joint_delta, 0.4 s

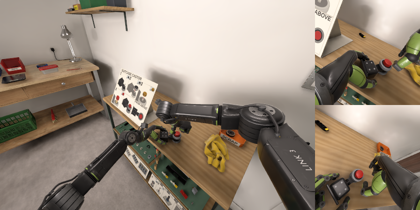R joints 91 16 -104 77 -116 98 -50, 572 -131 83, 4 1 -100, 40 -92 0, 30, tips 16 16 107, 16 78 107, 6 44 69, -10 41 60, -22 41 54. L joints 41 13 -44 70 66 -36 32, 592 -54 23, -9 -81 -57, -99 12 -1, 69, tips 19 -6 124, 25 -90 126, 8 -89 125, -10 -42 57, -22 -41 52. Torso joints 389. Base. Camera 114 -2 576, 82 -2 -57, -3 -100 0

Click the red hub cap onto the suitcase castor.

R599603441815503533740499t500500500i500500500m500499506r500499506l501499505 L502501500504496495508503t497502500i499500499m499498500r500501505l501502505 T498 B500500500
